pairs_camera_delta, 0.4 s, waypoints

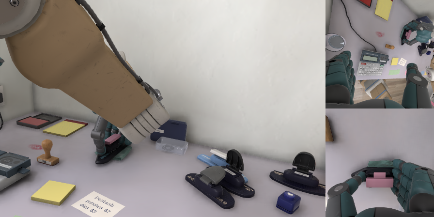R -176 110 917, -7 95 31, 35 -27 90, 77, tips 0 -55 180, 43 48 184, 14 48 184, -14 48 184, -43 48 184. L -538 -101 738, 36 88 31, 93 -34 -12, 156, tips 0 97 180, 43 -93 183, 14 -93 183, -14 -93 183, -43 -93 183. Camera 426, 7 -95 -29

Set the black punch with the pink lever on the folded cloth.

R: position x=+2 y=+0 z=+0 rotation rx=+1.1 ry=-0.7 rz=+2.6 grip=-14 thumb thumb_x=+0 thumb_y=+23 thumb_z=-3 index index_x=+0 index_y=-11 index_z=-1 middle middle_x=+0 middle_y=-11 middle_z=-1 ring ring_x=+0 ring_y=-11 ring_z=-1 little little_x=+0 little_y=-10 little_z=-1 | L: position x=+0 y=+0 z=+1 rotation rx=+0.2 ry=-0.1 rz=+0.0
